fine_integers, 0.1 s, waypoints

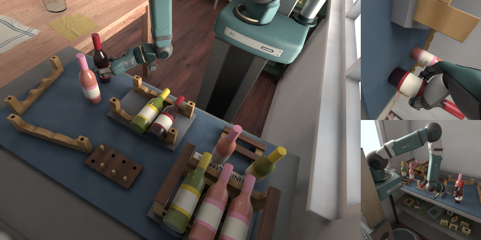R 414 -406 890, 9 -94 -32, 100 10 0, 49, tips 15 15 124, 24 80 125, 6 79 125. Base. Camera 839 97 1427, -56 -19 -81, -49 86 13
41391,-40571,89013,13619,15044,-9716,4935,1491,1505,12415,2431,7988,12516,637,7890,12519,0,0,0

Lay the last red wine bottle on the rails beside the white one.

41377,-40588,88970,13628,15041,-9727,2968,1639,3245,12169,2324,7052,12466,639,7018,12320,-24,0,-7
